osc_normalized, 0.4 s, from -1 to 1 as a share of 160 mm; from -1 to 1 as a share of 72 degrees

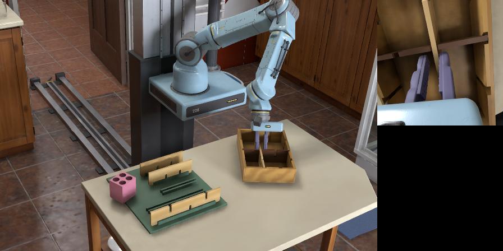R 586 -49 57, 43 -27 -86, -53 -85 1, 16. Base. Camera 1752 -1091 1029, -73 47 -50, 53 85 3

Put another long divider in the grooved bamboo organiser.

[0.044, -0.165, 0.384, -0.005, -0.006, -0.068, 0.39, 0.000, 0.000, 0.000]
